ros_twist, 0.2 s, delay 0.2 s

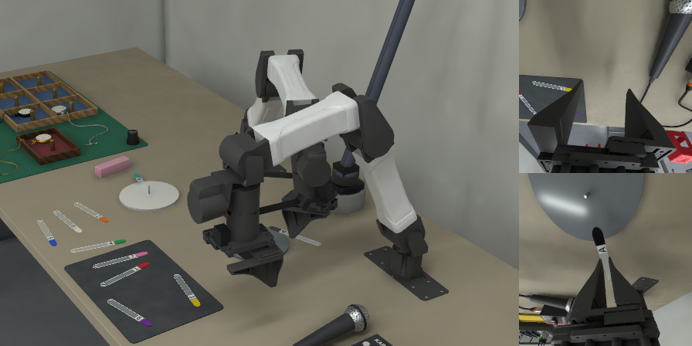R 226 131 56, -7 15 -99, -86 -51 -2, 12. L 399 293 109, -2 -3 -100, 7 100 -4, 75. Camera 1101 1416 980, -47 -76 -45, -86 51 2

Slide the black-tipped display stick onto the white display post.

right_twist: {linear: {x: 0.072, y: -0.214, z: 0.075}, angular: {x: 0.04, y: -0.03, z: -0.30}}
right_gripper: {position: 0.002}
left_twist: {linear: {x: 0.000, y: 0.000, z: 0.000}, angular: {x: 0.00, y: 0.00, z: 0.00}}
left_gripper: {position: 0.075}
